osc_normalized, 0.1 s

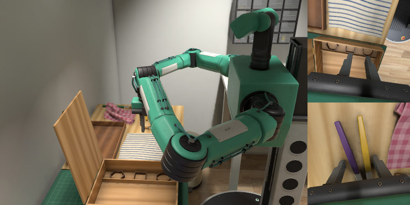R 537 -288 797, 0 0 -100, 98 17 0, 65. L 475 209 981, 0 0 -100, -100 -1 0, 30. Base. Camera 340 1185 1575, 10 -89 -44, -99 -10 -2

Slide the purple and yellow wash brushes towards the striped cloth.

[0.002, 0.003, -0.003, 0.000, 0.000, 0.000, 0.49, 0.000, 0.000, 0.000, 0.000, 0.000, 0.000, 0.46, 0.000, 0.000, 0.000]
